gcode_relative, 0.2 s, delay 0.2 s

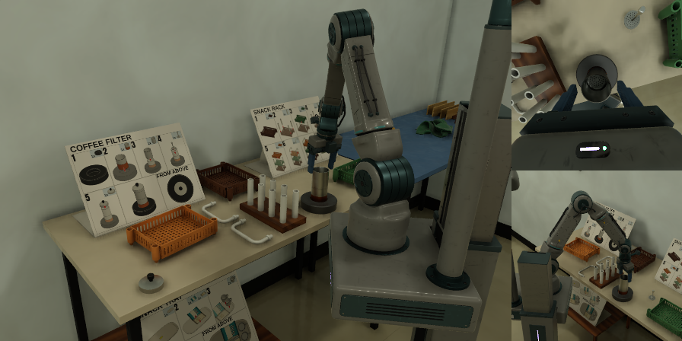R 197 -441 930, 8 -11 -99, -81 -58 0, 76. Base. Camera 239 986 1494, 12 -92 -38, -99 -14 1

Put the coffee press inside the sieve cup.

G91 G1 X-1.0 Y-40.8 Z1.6 A1.6 B1.1 C0.1 S75.9
